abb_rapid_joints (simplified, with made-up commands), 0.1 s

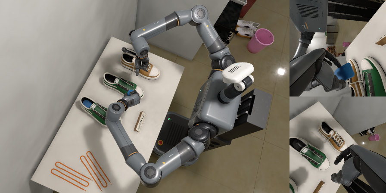R joints 107 56 -98 89 -61 87 -44, 505 -47 274, -14 56 -81, -5 -83 -56, 15, tips 16 24 124, 25 68 125, 6 43 75, -13 40 66. L joints 65 78 -77 102 -26 63 26, 488 86 237, 35 -66 -67, 86 51 -5, 25, tips 17 -16 124, 26 -69 125, 6 -45 63, -13 -42 57. Torso joints 659. Base. Camera 371 526 1452, 3 -35 -93, -92 -38 11
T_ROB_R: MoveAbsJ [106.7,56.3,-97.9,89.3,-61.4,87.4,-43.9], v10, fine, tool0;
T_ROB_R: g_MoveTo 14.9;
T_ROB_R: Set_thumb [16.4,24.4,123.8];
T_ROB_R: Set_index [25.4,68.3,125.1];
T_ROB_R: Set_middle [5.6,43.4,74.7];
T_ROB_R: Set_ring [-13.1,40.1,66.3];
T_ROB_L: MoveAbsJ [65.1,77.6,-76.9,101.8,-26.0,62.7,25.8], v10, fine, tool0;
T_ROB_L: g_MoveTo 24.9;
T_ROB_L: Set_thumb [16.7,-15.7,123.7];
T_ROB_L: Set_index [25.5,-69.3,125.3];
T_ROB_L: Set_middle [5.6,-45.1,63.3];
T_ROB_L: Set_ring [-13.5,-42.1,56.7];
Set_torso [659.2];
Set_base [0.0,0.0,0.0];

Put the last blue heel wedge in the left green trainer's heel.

T_ROB_R: MoveAbsJ [106.6,56.1,-98.0,89.4,-61.5,87.1,-43.6], v20, fine, tool0;
T_ROB_R: g_MoveTo 15.3;
T_ROB_R: Set_thumb [16.4,24.2,123.8];
T_ROB_R: Set_index [25.1,68.6,125.1];
T_ROB_R: Set_middle [5.6,44.0,74.0];
T_ROB_R: Set_ring [-13.4,40.8,65.6];
T_ROB_L: MoveAbsJ [63.6,70.9,-76.1,101.3,-25.5,56.6,21.3], v300, fine, tool0;
T_ROB_L: g_MoveTo 9.6;
T_ROB_L: Set_thumb [18.5,-26.1,122.6];
T_ROB_L: Set_index [24.6,-58.5,122.8];
T_ROB_L: Set_middle [5.6,-45.2,63.3];
T_ROB_L: Set_ring [-13.3,-41.4,57.5];
